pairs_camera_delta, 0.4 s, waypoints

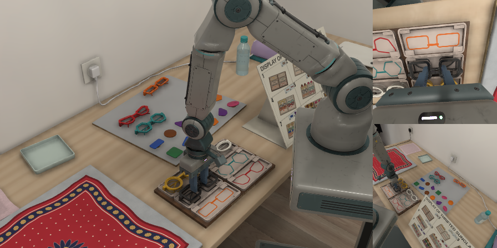R 37 177 1274, 3 80 59, -68 45 -58, 34. Base. Camera 1719, -2 -81 -59

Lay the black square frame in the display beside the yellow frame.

position x=+0 y=+6 z=+4 grip=+24 | base forward=+0 left=+0 turn_left=+0.0
